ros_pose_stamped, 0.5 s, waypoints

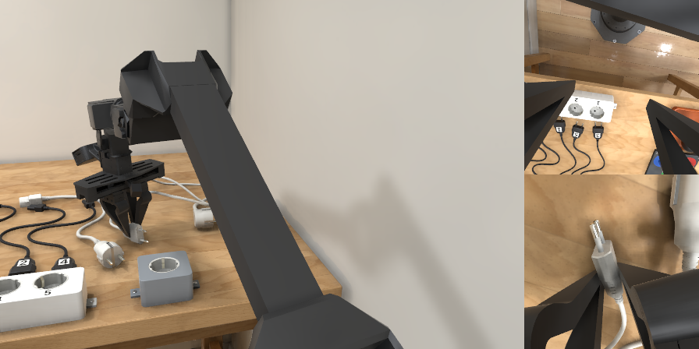R 616 -311 23, 0 -5 -100, -64 77 -4, 13. L 285 -3 220, -3 0 -100, -1 100 0, 66. Camera -122 -383 369, 92 -20 -33, -20 -98 2
right_pose: {position: {x: 0.6158, y: -0.3111, z: 0.0226}, orientation: {x: 0.342, y: -0.939, z: 0.024, w: 0.010}}
right_gripper: {position: 0.0133}
left_pose: {position: {x: 0.2852, y: -0.0031, z: 0.2199}, orientation: {x: 0.003, y: -1.000, z: -0.002, w: 0.016}}
left_gripper: {position: 0.0660}

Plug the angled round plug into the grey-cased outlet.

right_pose: {position: {x: 0.6145, y: -0.3116, z: 0.0170}, orientation: {x: 0.346, y: -0.938, z: 0.024, w: 0.013}}
right_gripper: {position: 0.0475}
left_pose: {position: {x: 0.2852, y: -0.0028, z: 0.2193}, orientation: {x: 0.003, y: -1.000, z: -0.002, w: 0.017}}
